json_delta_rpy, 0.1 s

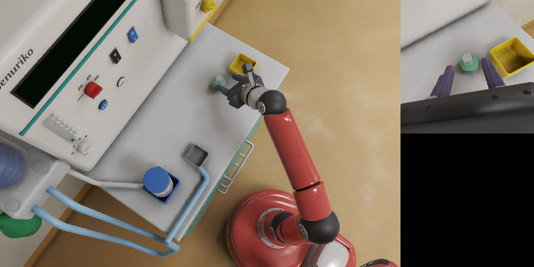R 503 -246 946, 73 -24 -64, -31 -95 0, 53. Camera 316 181 1917, 16 -23 -96, -84 -55 -1

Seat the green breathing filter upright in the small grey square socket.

{"arm": {"position": {"x": 8.8, "y": -2.8, "z": -7.7}}}
